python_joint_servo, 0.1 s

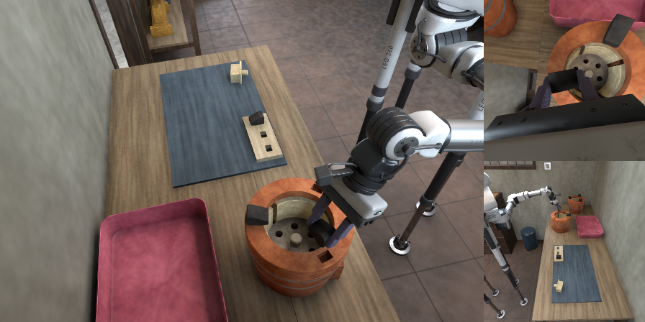R joints -63 96 77 96 92 76 -22, 843 103 245, 46 -11 -88, -23 -97 1, 44. Torso joints 593. Base. Camera 1158 250 834, -43 -49 -76, -71 70 -5
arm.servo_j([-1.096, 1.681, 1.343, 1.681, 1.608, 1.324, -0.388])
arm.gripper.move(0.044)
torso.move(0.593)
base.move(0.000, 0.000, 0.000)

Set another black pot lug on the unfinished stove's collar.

arm.servo_j([-1.094, 1.659, 1.339, 1.606, 1.578, 1.318, -0.237])
arm.gripper.move(0.034)
